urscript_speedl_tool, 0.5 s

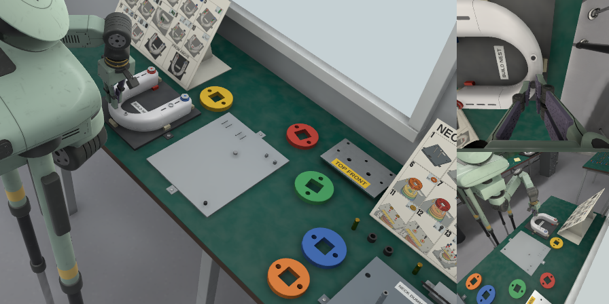R -215 1022 1139, -9 99 10, -73 0 -68, 9. Base. Camera 1093, 7 73 68, 99 -10 0

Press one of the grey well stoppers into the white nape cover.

speedl(in_tool([0.002, 0.000, 0.009, 0.00, 0.00, 0.00]), a=5)
rq_move(210)
set_base([0.000, 0.000, 0.000])
